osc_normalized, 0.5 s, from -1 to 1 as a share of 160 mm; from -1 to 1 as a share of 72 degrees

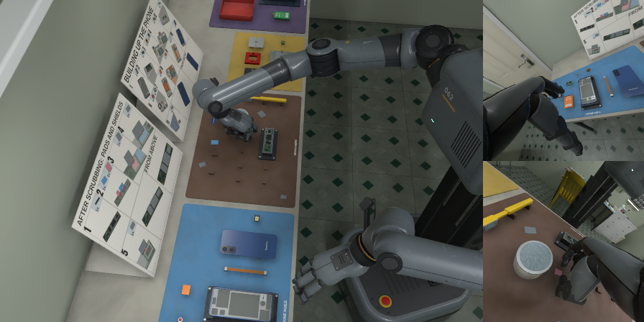R 577 -366 834, 3 -3 -100, -88 47 -4, 7, tips 17 30 108, 25 62 109, 6 44 75, -13 40 67. L 561 239 1066, 0 0 -100, -100 0 0, 96, tips 17 13 122, 29 -106 123, 6 -107 125, -18 -107 121. Camera 841 580 2074, -16 -56 -82, -96 28 -1

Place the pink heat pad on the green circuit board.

[-0.010, -0.006, -0.068, 0.000, 0.000, 0.000, 0.85, 0.000, 0.000, 0.000, 0.000, 0.000, 0.000, 0.000, 0.000, 0.000, 0.000, 0.000, 0.000, 0.000, -0.001, 0.000, 0.000, 0.000, 0.000, -1.00, 0.000, 0.000, 0.000, 0.000, 0.000, 0.000, 0.000, 0.000, 0.000, 0.000, 0.000, 0.000]
